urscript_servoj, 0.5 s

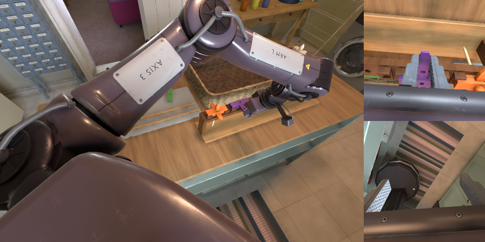R joints 140 51 -141 94 -80 28 122, 496 -364 1176, 0 0 -100, 0 -100 0, 110. L joints 105 -4 -127 64 -74 14 -147, 599 65 1038, 18 28 -94, -84 54 0, 17. Torso joints 838. Base. Head 36 54. Camera 118 44 1541, 47 35 -81, 59 -80 0
servoj([2.4521, 0.8855, -2.4539, 1.6428, -1.3991, 0.4970, 2.1344]) # right
rq_move(0) # right
servoj([1.8405, -0.0773, -2.2132, 1.1084, -1.2860, 0.2382, -2.5630]) # left
rq_move(216) # left
set_torso([0.838])
set_base([0.000, 0.000, 0.0000])
set_head([0.6354, 0.9457])

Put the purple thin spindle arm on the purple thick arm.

servoj([1.8377, -0.0439, -2.2474, 1.0862, -1.2641, 0.2321, -2.6108]) # left
rq_move(255) # left
set_base([0.000, 0.000, 0.0001])
